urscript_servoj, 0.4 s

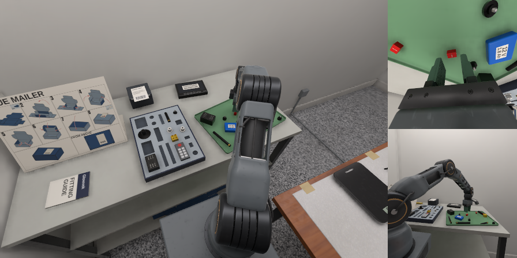R joints 32 51 70 0 60 93, 544 -306 58, 0 0 -100, -81 58 0, 35. Torso joints 469. Base. Head -21 50. Camera 11 139 672, 60 -23 -77, -36 -93 0
servoj([0.5635, 0.8820, 1.2170, -0.0014, 1.0448, 1.6288])
rq_move(161)
set_torso([0.469])
set_base([0.000, 0.000, 0.0000])
set_head([-0.3719, 0.8777])

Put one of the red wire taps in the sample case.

servoj([0.5663, 0.9310, 1.2230, 0.0065, 0.9895, 1.6288])
set_base([0.000, 0.000, -0.0005])
